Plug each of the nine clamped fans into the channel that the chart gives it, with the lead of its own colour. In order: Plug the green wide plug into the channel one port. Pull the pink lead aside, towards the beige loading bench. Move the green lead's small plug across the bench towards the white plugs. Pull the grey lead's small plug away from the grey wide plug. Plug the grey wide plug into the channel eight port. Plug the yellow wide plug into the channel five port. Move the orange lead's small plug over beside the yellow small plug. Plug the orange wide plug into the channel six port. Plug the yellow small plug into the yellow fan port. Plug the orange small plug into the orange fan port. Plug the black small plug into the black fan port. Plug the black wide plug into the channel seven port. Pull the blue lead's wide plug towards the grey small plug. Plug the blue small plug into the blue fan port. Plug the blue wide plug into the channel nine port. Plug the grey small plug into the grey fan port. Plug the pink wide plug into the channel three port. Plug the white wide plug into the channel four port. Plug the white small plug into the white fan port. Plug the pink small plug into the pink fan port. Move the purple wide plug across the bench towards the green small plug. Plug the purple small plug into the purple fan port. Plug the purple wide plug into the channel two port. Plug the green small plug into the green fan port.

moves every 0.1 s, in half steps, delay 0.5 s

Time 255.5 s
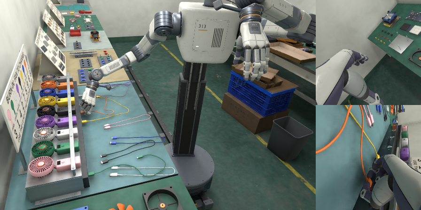C533 R409694523445581480538503408004t520533606i519560608m506545563r490543556l478542550e483633606 L573574421500600500496500600096t515512623i521394624m504394625r487393622l472396602e645554476

Rt500515492i502484490
Rt500512494i502487492r500501499
R500500500t499510495i501489493
R496500498t500512494i500488492
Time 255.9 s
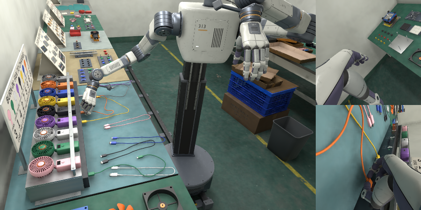C533 R410694524445581480538503408003t518534606i519560608m506545563r490543556l478542550e484633606 L573574421500600500496500600096t515512623i521394624m504394625r487393622l472396602e645554476

R494500499t501515492i499486491
R490500498i501485490
R492500499t501507497i500493496
R495500498t500499500i501500500
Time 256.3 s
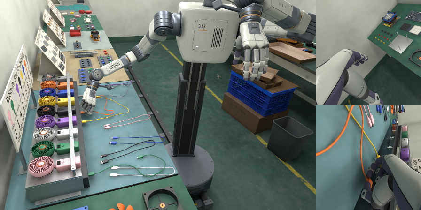C533 R410694524445581480538503408003t518533607i523559608m506545563r490544555l478542550e484633606 L573574421500600500496500600096t515512623i521394624m504394625r487393622l472396602e644554476

Rt500497501i501502500
R496500498t499495501i500505500
Rt499492501i499509500m500499504r500498502l500500502
Rt500495500i498507500m500499506r500499503l500499503
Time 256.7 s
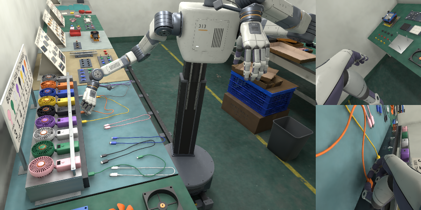C533 R410694524445581480539503408004t517533606i519560608m506545563r490544555l478542550e484633606 L573574421500600500496500600096t515512623i521394624m504394625r487393622l472396602e645554476

Rt501498499i498503500m500500506r500499505l501498506
Rt501501499m500500506r500499504l501499503
Rm500500505r500498506l501498503
R502494501500504500500i499499499m500499504r500498506l501499504
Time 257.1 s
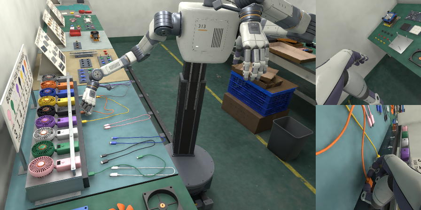C533 R410694523445581480539503408010t516529607i520563608m506545563r490544555l478542550e484633606 L573574421500600500496500600096t515512623i521394624m504394625r487393622l472396602e645554476

R510476507500516496500t501506498i501494498m500499501r500499503l501500503
R519456517500528491500t500501500i500499500m500500501r500500502l500500503
R525446537498536488500t500507498i501493498m500500499r500500499l500501500
R528448560499538487500t500498500i500500501m500500501r500500501l500500501
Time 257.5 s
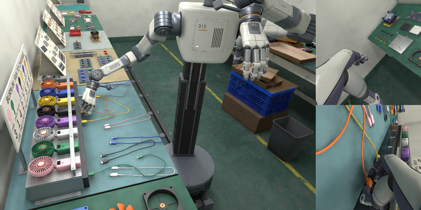C533 R410694523445581480539503408015t517526607i518568608m506544571r490542561l478540555e484633606 L573574421500600500496500600096t515512623i521394624m504394625r487393622l472396602e645554476

R529456584499536487500t501504498i501494498m500500499r500500499l500500499
R530466601498534488500t500498501i499503501m500500501r500500501l500500501
R528478610498532488500
R528488615500530489500
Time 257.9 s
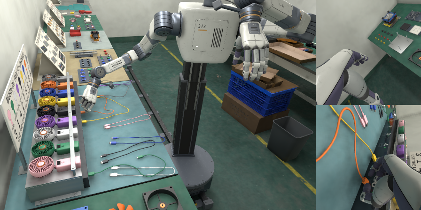C533 R412689526446583486527502404010t518529606i518565607m506543573r490540566l479539559e486632608 L573574421500600500496500600096t515512623i521394624m504394625r487393622l472396602e645554476

R526498616500528489500
R524508611500528491500e553440545
R521512592499524493500e528428545
R516510573501518494500e515438535
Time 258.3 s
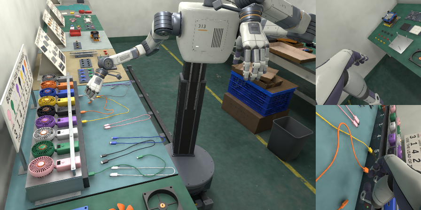C533 R418681542451587498504500400007t518531605i518563607m506543573r490540566l478539559e498627617 L573574421500600500496500600096t515512623i521394624m504394625r487393622l472396602e645554476

R508506541e511470516
R503502514501504498500e505492504
hold
hold
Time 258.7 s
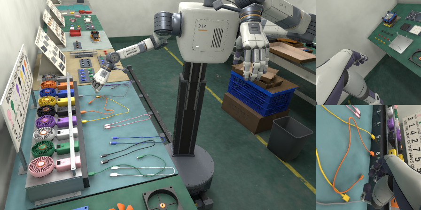C533 R423681564457590506485500401010t518529606i517565607m506543574r490540566l478539560e511619625 L573574421500600500496500600096t515512623i521394624m504394625r487393622l472396602e645554476

R498520505500498500500t500502500i500498500e492500499
R493540512e484502497
R491554516500498500500t500507497i501493497m500500498r500500498l501500498e483510495
R490552513500498500500t500502499i500497499m499500500r500500499l500500499
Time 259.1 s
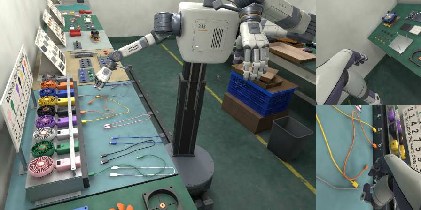C533 R425682572460591509479500402010t518529606i517565607m506543574r490540566l478539560e513611630 L573574421500600500496500600096t515512623i521394624m504394625r487393622l472396602e644554476

R494548508t501506498i501494498m500500498r500500498l500500498
R497540503t500497502i499502502m500500502r500500501l500500501
R498530495e500526485
R498520488e503526484
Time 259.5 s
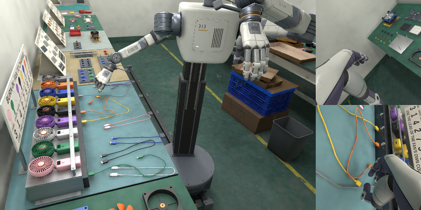C533 R424688573460591509480500402005t518532605i518562607m506543573r490540566l479539559e511612629 L573574421500600500496500600096t515512623i521394624m504394625r487393622l472396602e644554476

R498514488
R498514490i500501500
R498512495
R499512497
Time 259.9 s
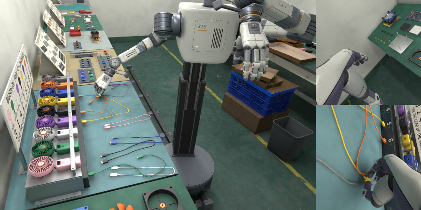C533 R423695574460591508480500402002t518534605i518560607m506543573r490540565l479539559e510615628 L573574421500600500496500600096t515512623i521394624m504394625r487393622l472396602e644554476

R499514497
hold
hold
Rt501500502
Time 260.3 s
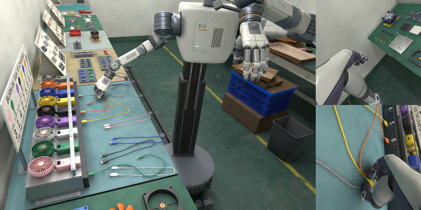C533 R422698572460591509480500402006t518531606i518562608m506543575r490540566l479539559e510619625 L573574421500600500496500600096t515512623i521394624m504394625r487393622l472396602e644554476

hold
Ri500500501
hold
Rt501500502
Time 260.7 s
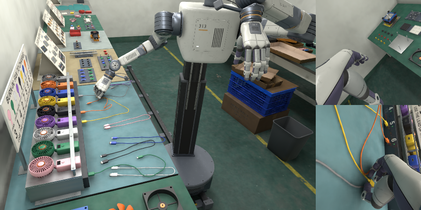C533 R422698573459591509480500402006t517532605i518563607m506543575r490540566l479539559e510619625 L574574421500600500496500600096t515512623i521394624m504394625r487393622l472396602e645554476

hold
hold
R498506495
R497500492t501500501i500496501
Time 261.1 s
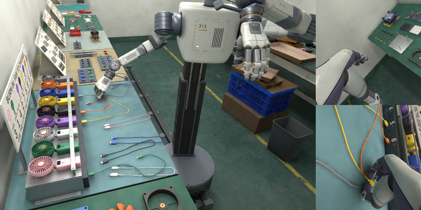C533 R422698573459591509480500402006t517531606i518562607m506543575r490540566l479539559e510619625 L574574421500600500496500600096t515512623i521394624m504394625r487393622l472396602e645554476

R497498492t501503499i500498499m500500499
R496500494t501507497i501495497m500500497r500500497l500500498
Rt501512495i502492495m500500497l501500497
Rt499500500i500499500m500500501r500500501l501500500
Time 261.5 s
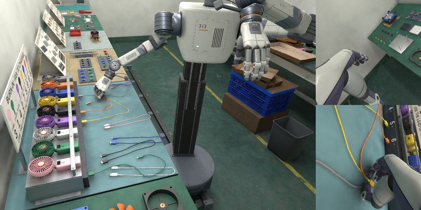C533 R422698572459591509480500402006t517531606i518562607m506543575r490540566l479539559e510619625 L574574421500600500496500600096t515512623i521394624m504394625r487393622l472396602e645554476

Rt500501500i500498500m500501500r500501500l501500500
Rt499495502i499502502m500500502r500500502l500500502
Rt500501500i500498500m500500499r500500499l499500500
Rt500499501i500501501m500500501r500500501l500500501
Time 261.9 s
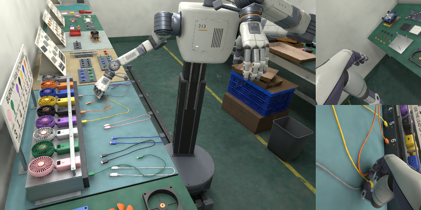C533 R422698572460591508480500402001t518535605i519558606m506543572r490540564l479539558e510619625 L573574421500600500496500600096t515512623i521394624m504394625r487393622l472396602e644554476

Rt500504499i500498499m500500499r500500499l500500499
R500502500t500500501i500502501m500500502r500500501l500500501
R500508500t500499501l500500501
R500512500t500503502i500497502
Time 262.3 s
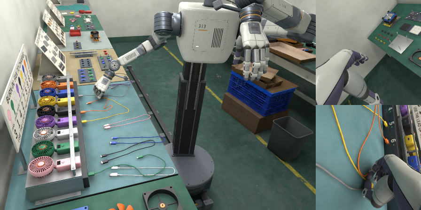C533 R422698571460591508480500402000t518536605i519556606m506543573r490540565l479539559e509619625 L573573421500600500496500600096t515512623i521394624m504394625r487393622l472396602e644554476

R500510500t500504501i500497501
Ri500497501
Rt500504500i500496500
hold
Rt500504500i500496500
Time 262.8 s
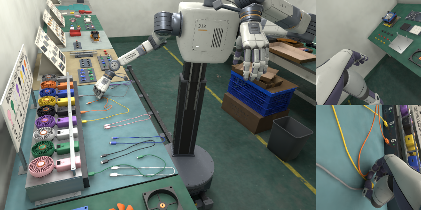C533 R422698571460591508480500402000t518537606i519557607m506543574r490540565l478539559e509619625 L573574421500600500496500600096t515512623i521394624m504394625r487393622l472396602e644554476

hold
Rt501504500i500500501
Rt501502498i500498499
Rt501505496i501494497m500500497r500500498l500500498
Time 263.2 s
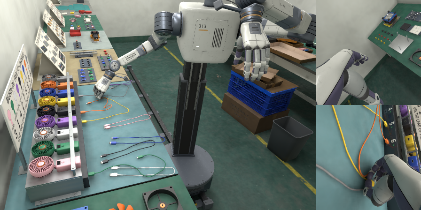C533 R422698571459591508480500402000t517540606i519554607m507543574r490540566l479539560e509620625 L573574420500600500496500600096t515512623i521394624m504394625r487393622l472396602e645554476

Rt502508494i502491495r500500497l501500497
Rt502509495i502490496m500500497
Rm500500497r500500497l501501497
Rm500500497r500500497
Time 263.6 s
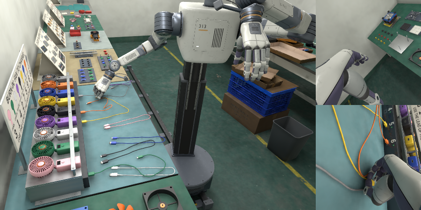C533 R422698571459591508480500402000t517542607i519554608m507543574r490540566l479539560e509620625 L574574421500600500496500600096t515512623i521394624m504394625r487393622l472396602e645554476

Rm500500497l500500498
Rm500500497r500500497l500500498
Rm500500497l500500498
Rm500500497r499501497l500501498
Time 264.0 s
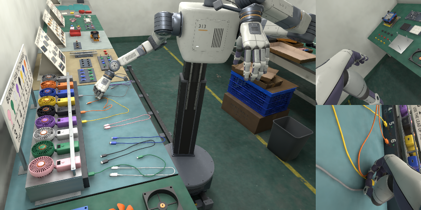C533 R421698571459591508480500402000t518542606i520554607m507543571r491540563l479539557e509620625 L573574420500600500496500600096t515512623i521394624m504394625r487393622l472396602e645554476

R509512508m500500497l500501498
R511508514m500501498
R514500519m500501498r500501499l500501499
R511494524t500509494m500501499e507480514
R509482524m500501499r500502499e505470518
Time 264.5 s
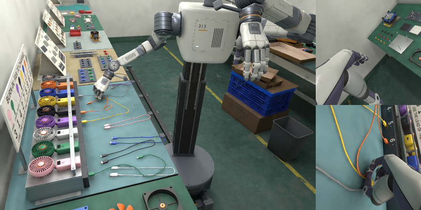C533 R421698571459591508480499402000t519542606i522553607m507543567r491540559l479540553e509620625 L573574421500600500496500600096t515512623i521394624m504394625r487393622l472396602e645554476

R506468522t500510494e501460522
R505466513t499507495i498494496e500462520
Rt499505497i498496498e497476512
hold
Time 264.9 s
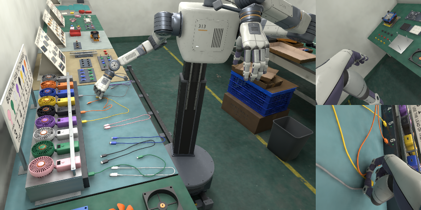C533 R422698572460591508480500402000t519542607i522554608m507544563r490541557l478541552e510619625 L573574420500600500496500600096t515512623i521394624m504394625r487393622l472396602e645554476

R498500499m500500501
hold
hold
hold
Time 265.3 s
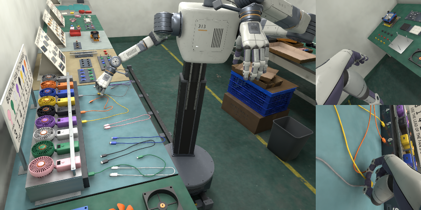C533 R423693576460591508480500402000t519542607i521553608m507545563r490543556l478542551e511612629 L573574421500600500496500600096t515512623i521394624m504394625r487393622l472396602e644554476

Rr500500501
hold
hold
hold
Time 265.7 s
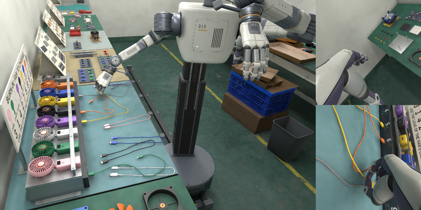C533 R423692576460591508480500402000t518541607i520553608m507545563r490543556l478542551e510611629 L573574421500600500496500600096t515512623i521394624m504394625r487393622l472396602e644554476

hold
hold
hold
R502474496500492500500e508498501
